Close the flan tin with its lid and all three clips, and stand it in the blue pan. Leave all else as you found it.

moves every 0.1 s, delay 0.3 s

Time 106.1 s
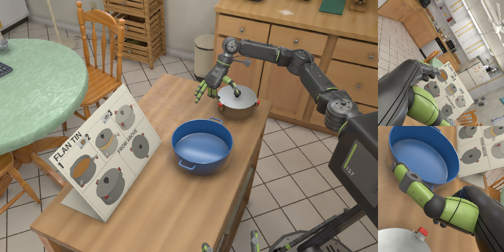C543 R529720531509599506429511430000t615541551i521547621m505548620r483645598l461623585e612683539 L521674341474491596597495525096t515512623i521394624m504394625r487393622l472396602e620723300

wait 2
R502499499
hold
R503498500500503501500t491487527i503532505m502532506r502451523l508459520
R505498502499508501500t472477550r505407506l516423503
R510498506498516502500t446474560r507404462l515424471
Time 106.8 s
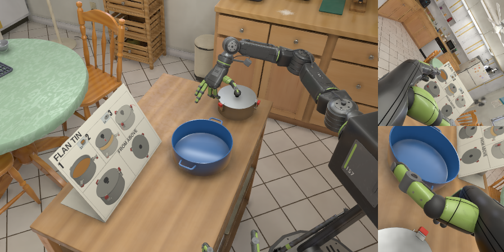C543 R530720531509599506429511430000t615541551i521547621m505548620r483645598l461623585e613683539 L521674341474491596597495525096t515512623i521394624m504394625r487393622l472396602e620723300

R514497510496525503500t423483548i501509500l506456458
R517496511495531504500t426495526l506489474
R518495511495532504500t453501509l504500494e540496501
R518496512496533504500t482502501r500500496l501500496e538497499
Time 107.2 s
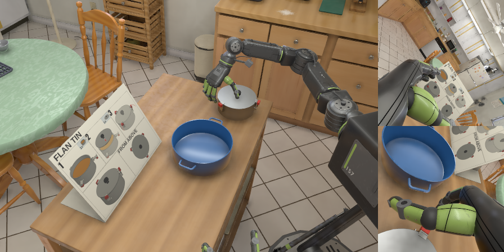C543 R531720532508600504420508440044t589519599i524577626m506578626r488554603l472549590e618682540 L521674341474491596597495525096t515512623i521394624m504394625r487393622l472396602e620723300

R517496512495533504500t494500500e538492496
R518497511495533504500t497500500e536488494
R518496511495533504500e532487493
R518495511495533505500e529486492
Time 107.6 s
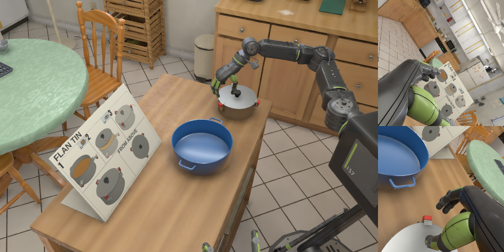C543 R538719537501600495401500483052t518513625i524580626m506580626r490540568l478539562e635680540 L521674341474491596597495525096t515512623i521394624m504394625r487393622l472396602e620722300

R518497511495533504500e524488492
R517497510495533504500e518491493
R516497510495533504500
R515497509496528503500
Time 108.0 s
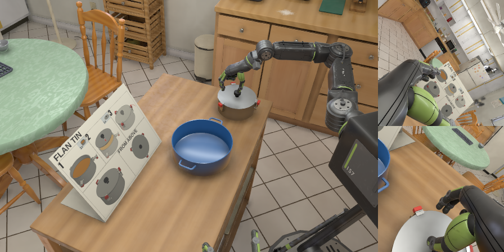C543 R546717542490599489406494533052t515513625i524580626m506580626r490540566l478539560e649674537 L521674341474491596597495525096t515512623i521394624m504394625r487393622l472396602e620722300

R511497506497520502500
R506498503498512501500
R502499501
R501499499500501500500
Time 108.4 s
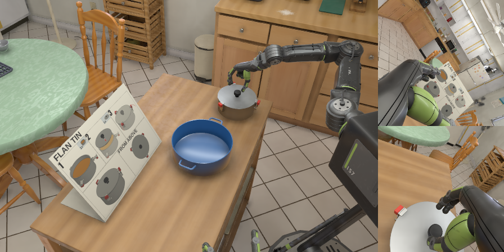C543 R552717547479597489431493572052t515513625i524580626m506580626r490540566l478539559e656670534 L521674341474491596597495525096t515512623i521394624m504394625r487393622l472396602e620722300

hold
hold
R500506500t500510500i500494500m500494500
R500514500
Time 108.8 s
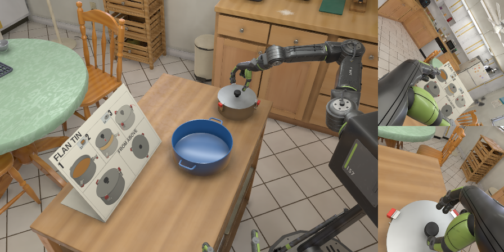C543 R554716548477597490439493579052t515513625i524580626m506580626r490540566l478539559e657670534 L521674341474491596597495525096t515512623i521394624m504394625r487393622l472396602e620722300

R500520499t500505500i500494500m500494500
R500523499t500503500i500495500m500494500
R500520499t500507498i499495499m500496499r500500499
R500515499t500501499i499498499m500499499r500501500
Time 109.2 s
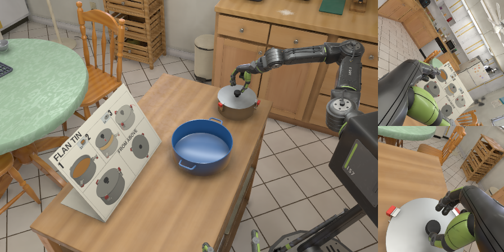C543 R554721548477597490439494579039t515521625i524575626m506575626r490540566l478539559e657670534 L521674341474491596597495525096t515512623i521394624m504394625r487393622l472396602e620722300

R501508499t500500499i500499500m500499500
Rt500498500
Rt500498501
Rt500501500i500498499m500498499
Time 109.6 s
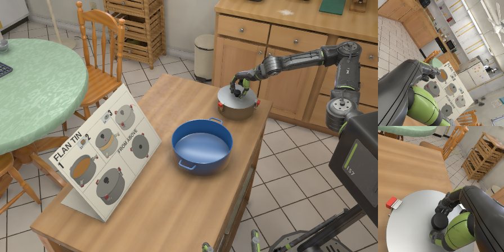C543 R554729548477597490439494579031t515525624i523570625m506571625r490540566l478539559e656672535 L521674341474491596597495525096t515512623i521394624m504394625r487393622l472396602e620722300

Rt500508499i499495499m500495499r500500498l501501498
Rt501518496i499491498m499491497r500500497
Rt502526492i498488497m499488496r500500497l501501497
Rt502523492i499488496r500500497
R500499501t502524492i498485496m500490497r500500497l501500498
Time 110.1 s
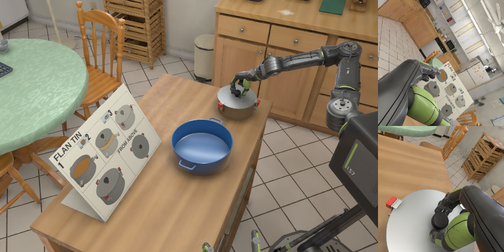C543 R554729548477597490439494579025t516527623i523568625m506567624r490541565l479539558e656672535 L521674341474491596597495525096t515512623i521394624m504394625r487393622l472396602e620722300

R499493501t502523492r500500497l500500498
R500485500i498485496r500500497l500500498
R500473495l500500498e504498498
R502461489501499501500r500501497l500501498
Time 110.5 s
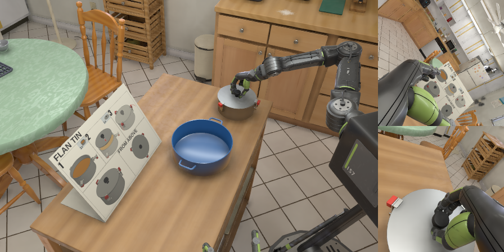C543 R554729548477597490439494579020t515530623i524567625m506563624r490541562l479540556e656672535 L521674341474491596597495525096t515512623i521394624m504394625r487393622l472396602e620722300

R503457478501497501500
R504454470500496501500
R502459465500496500500t505524491r500501498l500501498
R498466464500495500500
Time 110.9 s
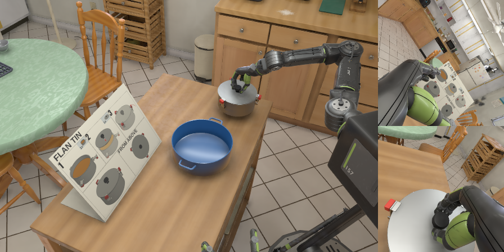C543 R554719545477597490439494579020t513530623i524566625m506564624r490541558l479540553e657671534 L521674341474491596597495525096t515512623i521394624m504394625r487393622l472396602e620723300

R491475462500494500500
R485480461500494500500e474500509
R479486461500494501500
R475491461499493501500
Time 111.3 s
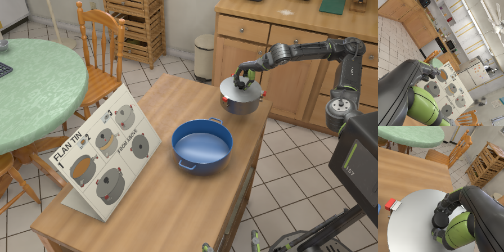C543 R553705530478597489433493574020t514530623i524566625m506563624r490542556l478542551e656667534 L521674341474491596597495526096t515512623i521394624m504394625r487393622l472396602e620723300

R474495462500493500500
R474495462500493500500t506524491r499501500
R473494463500494501500
R474494464500494501500
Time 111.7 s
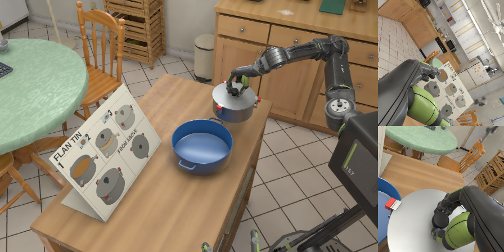C543 R543702513479597486426494567020t514530623i524566625m506563624r490542556l478542551e642667538 L521674341474491596597495526096t515512623i521394624m504394625r487393622l472396602e620722300

R477494466500494501500
R480494469500494501500
R485494477500496501500
R491494485500498501500
